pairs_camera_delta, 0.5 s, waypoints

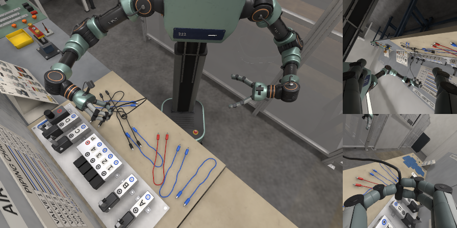R -231 7 715, 84 52 11, -10 36 -93, 6, tips 0 -13 129, 12 9 130, -12 10 131. L 300 -111 906, -91 -6 41, -14 98 -16, 126, tips 0 75 145, 12 -74 147, -12 -74 147. Base. Camera 1780, 2 -51 -86

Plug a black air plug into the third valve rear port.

R: position x=-54 y=+96 z=+21 rotation rx=-1.0 ry=+20.1 rz=+27.6 grip=-6 thumb thumb_x=+0 thumb_y=+18 thumb_z=-13 index index_x=+0 index_y=-15 index_z=-9 middle middle_x=+0 middle_y=-16 middle_z=-10 | L: position x=+0 y=+0 z=+0 | base forward=+0 left=+0 turn_left=+0.0
